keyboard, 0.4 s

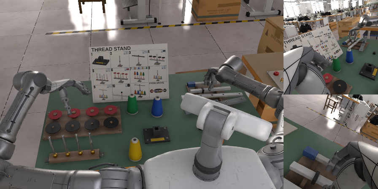R 356 963 1234, -20 98 -3, -12 1 99, 30, tips 15 28 134, 25 74 136, 7 73 135, -11 44 71. L -269 785 899, 47 87 -12, -47 13 -87, 104, tips 9 10 133, 25 -112 135, 6 -113 135, -11 -113 131. Base. Camera 1028, -1 64 77, 100 1 0

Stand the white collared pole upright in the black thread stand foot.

R> d1 f10 x7 thumb 0 6 -1 index 0 -4 -1 middle 0 -3 -1
